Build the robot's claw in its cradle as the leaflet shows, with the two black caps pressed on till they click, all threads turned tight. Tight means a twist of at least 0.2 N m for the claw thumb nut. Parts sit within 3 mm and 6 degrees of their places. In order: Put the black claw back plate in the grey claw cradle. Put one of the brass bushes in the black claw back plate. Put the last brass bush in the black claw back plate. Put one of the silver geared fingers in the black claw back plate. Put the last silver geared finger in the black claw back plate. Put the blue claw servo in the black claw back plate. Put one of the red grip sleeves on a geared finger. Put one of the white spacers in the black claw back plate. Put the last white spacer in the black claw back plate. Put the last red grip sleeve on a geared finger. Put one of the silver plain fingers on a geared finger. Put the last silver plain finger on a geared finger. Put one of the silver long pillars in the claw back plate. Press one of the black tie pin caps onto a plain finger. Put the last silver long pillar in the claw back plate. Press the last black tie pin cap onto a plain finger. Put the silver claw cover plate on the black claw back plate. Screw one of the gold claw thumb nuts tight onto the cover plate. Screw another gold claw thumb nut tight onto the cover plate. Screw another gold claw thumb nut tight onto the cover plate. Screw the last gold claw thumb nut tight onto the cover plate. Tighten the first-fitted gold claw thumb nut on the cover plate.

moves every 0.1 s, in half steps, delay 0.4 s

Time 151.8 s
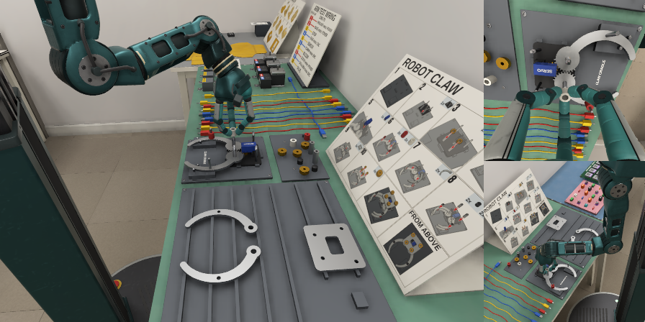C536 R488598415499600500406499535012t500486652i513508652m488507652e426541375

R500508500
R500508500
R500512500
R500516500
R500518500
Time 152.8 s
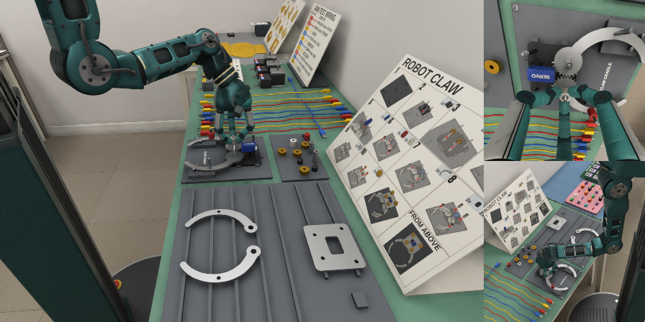C536 R488604415499600500406499535012t500486652i513508652m488507652e426541375

Ri490493494m510496495
Ri490493494m510496495
Rt500505498i492494496m507497497
Rt500502499i497498499m503499499
Rt500499500i501500500m499500500
Rt500499500i501501500m499501500
Rt500498500i501501500m498501500
Rt500498500i502501500m498501500
Rt500498500
Rt500498500
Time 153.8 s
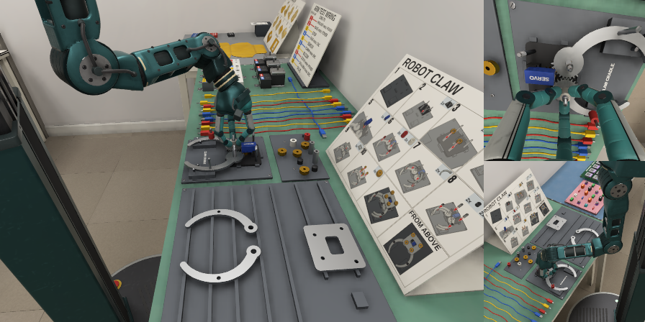C536 R488606415499600500406499535015t500485652i515508652m487508652e426541375

R500498500t500498500m499501500
R500484500t500498500
R500470500t500497500i501501500m498501500
R503454500m498501500
R509448501498504499500
R525460506498512499500
R541478507499522502500
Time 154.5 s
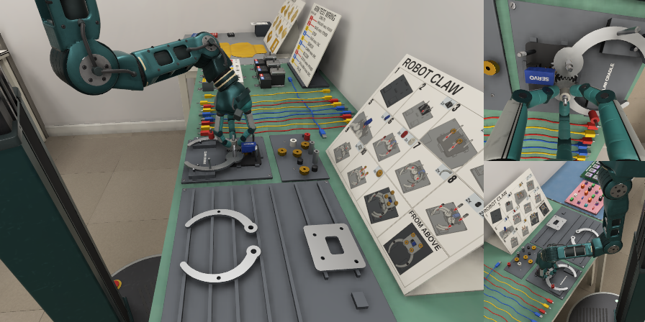C536 R488605415499600500406499535021t500481652i517510652m484509652e426541375

R556492508499528502500
R562498509500532500500
R566500510500534500500
R566500510500534500500
R564500511500534497500
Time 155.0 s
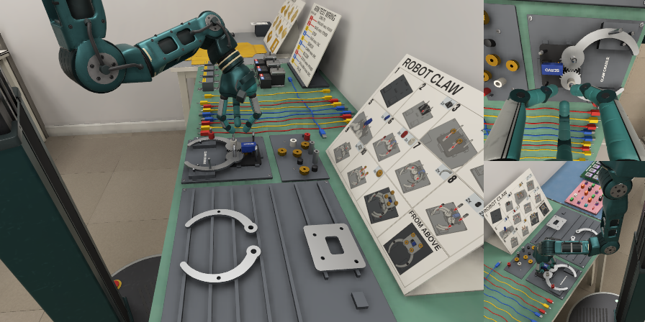C536 R493595416499600499410500543024t500479652i518510652m482510652e430541378

R564502511500534497500
R566510510500534500500
R566524510500534500500
R564538511501532498500
R557546509501530498500
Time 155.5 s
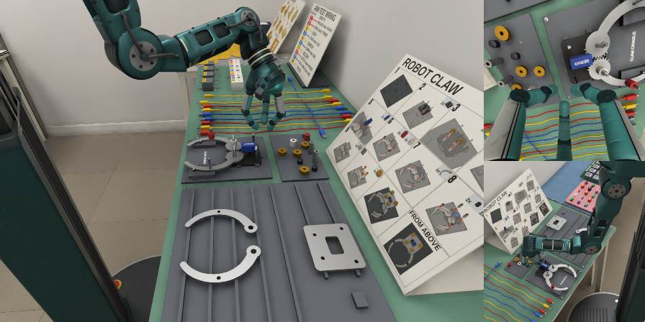C536 R510595418499600500427500568024t500479652i518510652m482510652e445539390

R543540506500524500500
R527528504498516499500
R512514504
hold
hold
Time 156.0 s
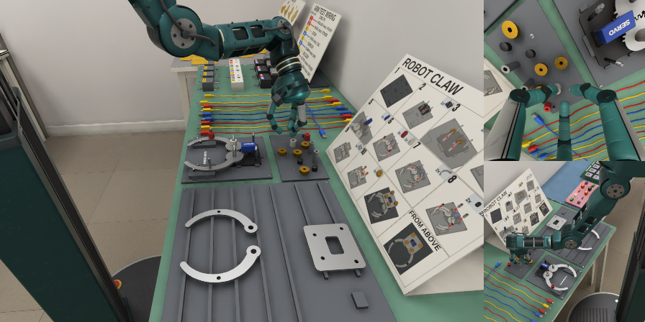C536 R527602421500600501450499587025t500479652i518510652m482510652e464531401

hold
hold
R500506500
R500510497
R501512498
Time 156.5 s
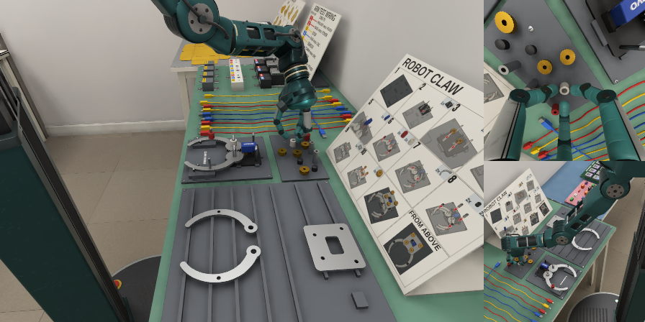C536 R531606422500600500457500590025t500479652i518510652m482510652e470527404

R500512500
R500510500
R498512499
R500510500
R500508500
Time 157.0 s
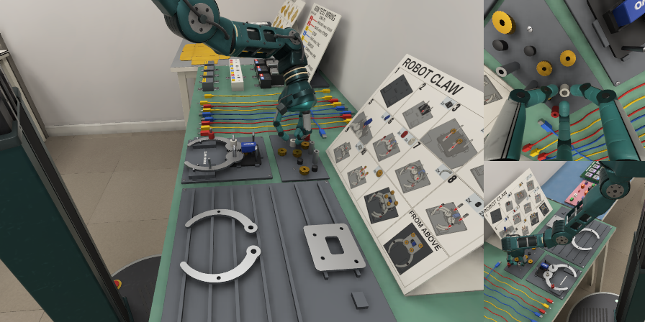C536 R531608421500600500456500590025t500479652i518510652m482510652e471526404

hold
R500502500
Rt500501500i499500500m501499500
Rt500504500i496498500m504498500
hold
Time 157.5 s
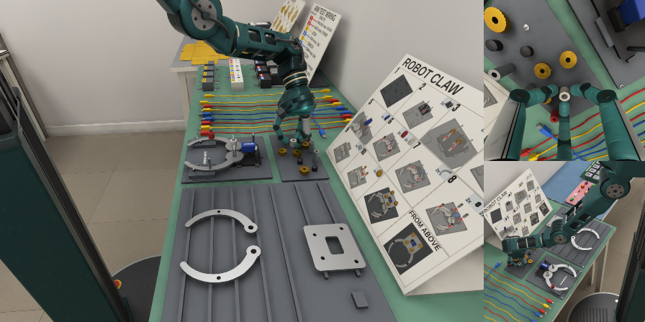C536 R530610421500600500456500590025t500479652i518510652m482510652e472525405

Rt500504500i496498500m504498500
Rt500504500i496498500m504498500
Rt500504500i496498500m504498500
Rt500501499i498499499m502499499
Rt500504497i494497496m506497496
Rt500507496i490494494m510494494
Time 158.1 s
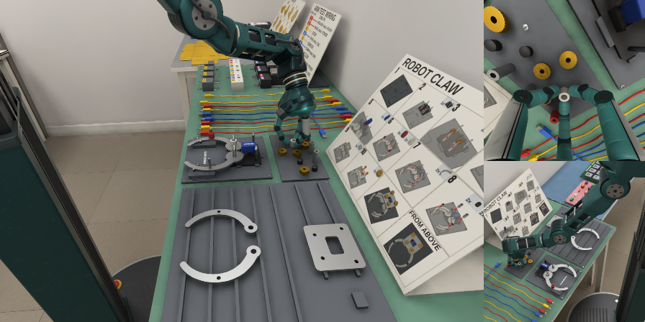C536 R530611421500600500456500590017t500483652i514508652m486508652e472525405

Rt500508496i490494494m510494494
hold
hold
R498480499
R492460497500498500500
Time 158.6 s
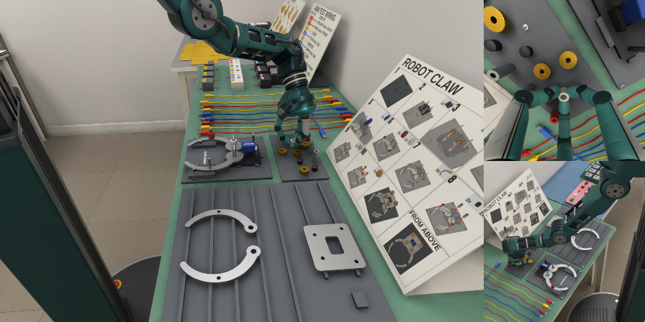C536 R530611421500600500456500590013t500484652i512507652m488507652e472525405

R475446487500494500500
R456440479500488500500
R434444468500482500500
R419458462499478502500
R408476457499474502500
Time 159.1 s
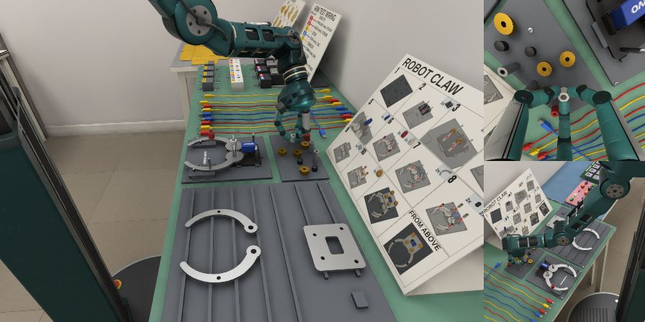C536 R530605421500600500456500590012t500484652i512507651m488507652e469527404

R405490455499472502500
R405500455500472503500
R408502457502474501500
R420502461500478500500
R436500469500482500500i492494495m508494495
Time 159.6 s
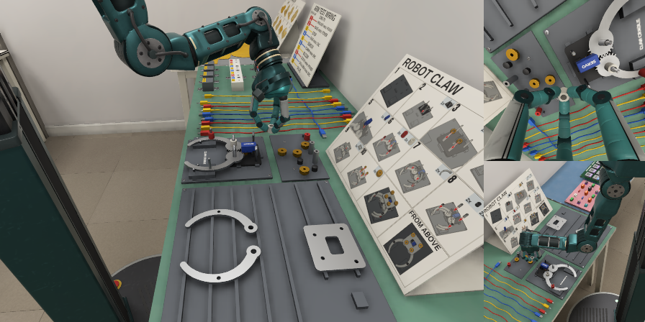C536 R510594412501600500440500580012t500484652i512507651m488507651e448538391

R459504481499488502500
R483510493499494502500
R498512499i492494496m508494496
R502506501i492494496m508494496
Ri492494496m508494496
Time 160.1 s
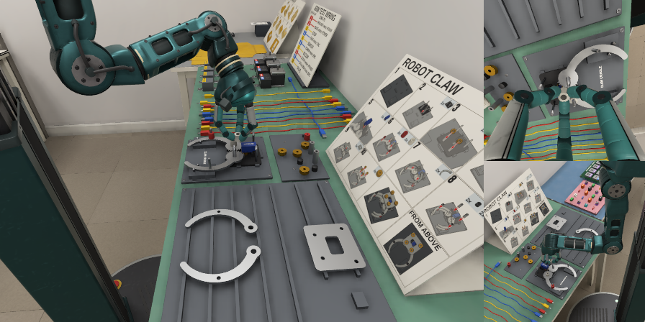C536 R490594402501600500425500566012t500484652i512507651m488507651e425541375

Ri492494495m508494495
Ri492493495m508494495
R498502499i492493495m508493495
R497508500i492493495m508494495
R497512500i492493495m508493495
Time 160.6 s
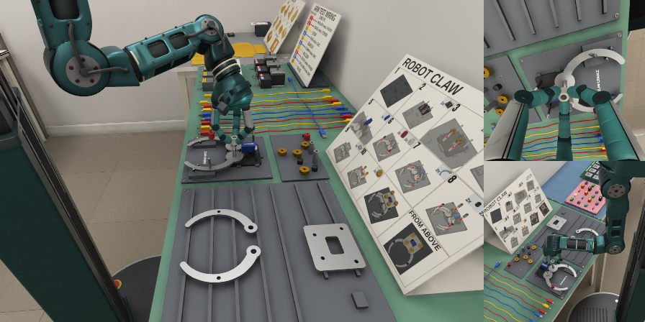C536 R489596402500600500424500565012t500485652i512507652m488507652e423541373

R499512502i492493495m508493495
R500512500i492493495m508493495
R500512500i492493495m508493495
R500510500i492493495m508493495
R500508500i492493495m508493495
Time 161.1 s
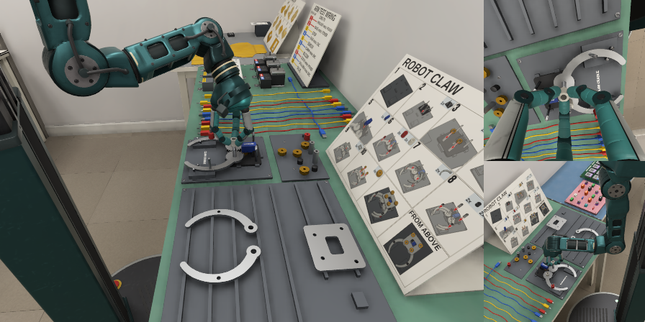C536 R488597402500600500424500565012t500484652i512507652m488507652e423541373

R500508500i492493495m508493495
R500508500i492493495m507493495
R500510500i492493495m507493495
R500514500i493493495m507493495
R500518500i493493495m507493495
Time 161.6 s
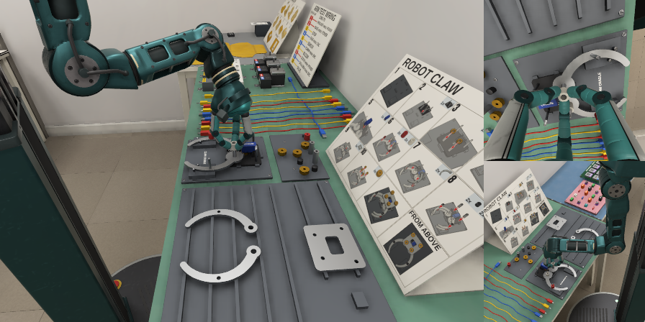C536 R488600402500600500424500565012t500484652i512507652m488507652e423541373

R500520500i493493496m507493496
R500518500i493493496m507493496
R500510500i493493496m507493496
R500506500t500508496i492493495m507493495
Ri493493495m507493495
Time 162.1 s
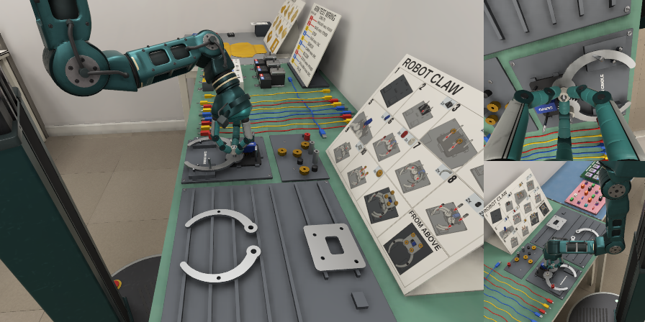C536 R488604402500600500424500565012t500485652i512507651m488507651e423541373

Ri493493495m507493495
Ri493493496m507493496
Rt500508497i493493496m507493496
Rt500504498i497497498m503497498
Rt500499500i500500499m500500499
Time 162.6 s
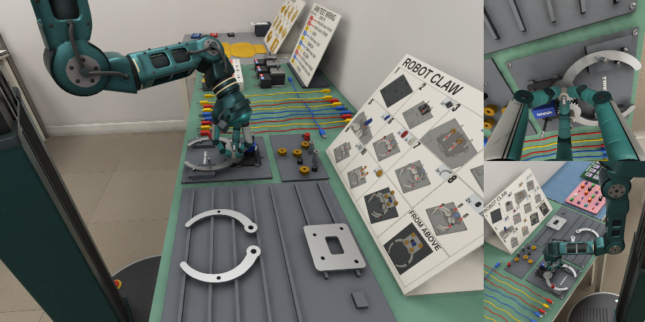C536 R488606402500600500424500565012t500485651i512507651m488507651e423541374

Ri501500500m499500500
Rt500498500i501501500m499501500
hold
hold
R500490500
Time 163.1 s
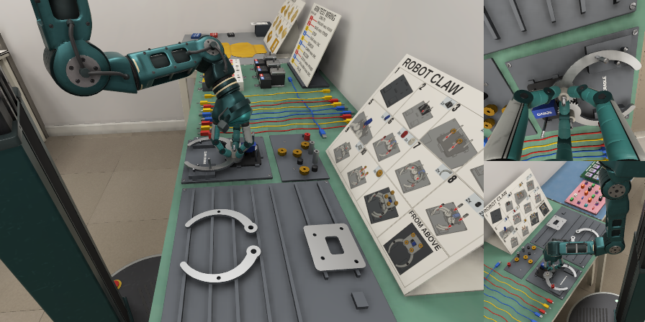C536 R488606402500600500424500565015t500483652i513508651m487508651e423541373

R500476500t500501500
R500462500t500500499i501501500m499501500
R502450501t500499500i502501500
R516454509t500499500
R536472518500498500500t500499501m498501501
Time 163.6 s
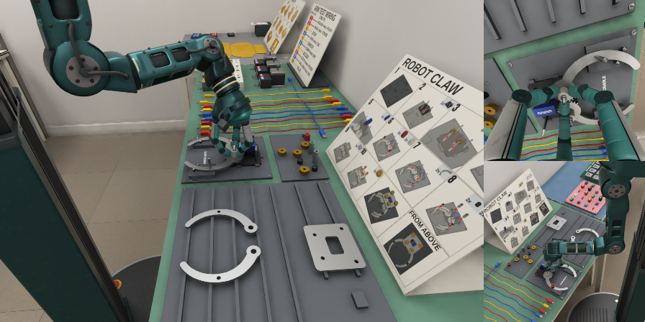C536 R488604402500600500424500565017t500482652i514508652m486508651e423541373

R558488529t500499501i502501501
R574496537500498500500t500499501m498501501
R584498544500496500500t500499500
R585500546t500499500
R587500544500496500500
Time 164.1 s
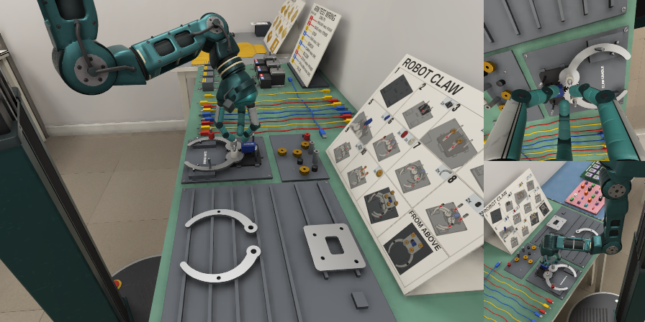C536 R493595404500600500423500564020t500481652i516509652m484509652e426541376

R587498544
R587506547
R587520547501498498500
R582532543501496498500
R574538537
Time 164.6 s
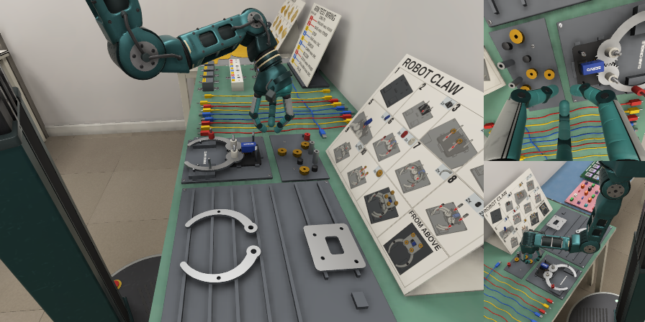C536 R515595416499600500422500562023t500480652i517510652m483510652e445539389

R561540531500498497500
R546534525500498497500
R527524517501498498500
R513510506
hold
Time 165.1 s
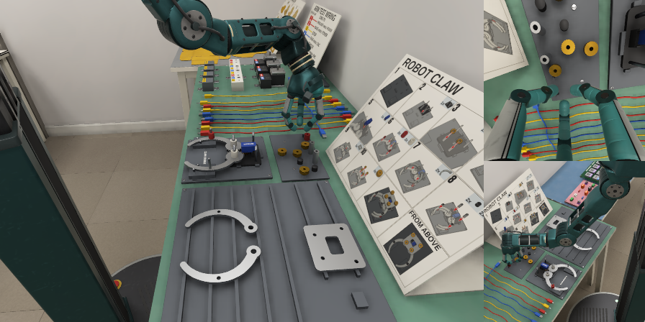C536 R537602427499600500420499560023t500480652i517510652m483510652e467529402

hold
hold
hold
R500502500
R500506500
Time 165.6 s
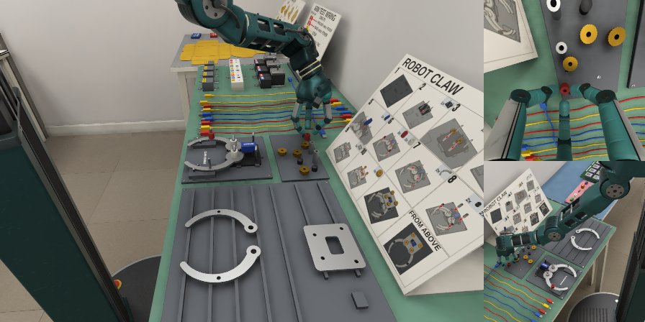C536 R542606430500600500420500560023t500480652i517510652m483510652e477521408

R502508501
R500510500
R500510500
R500512500
R502512501
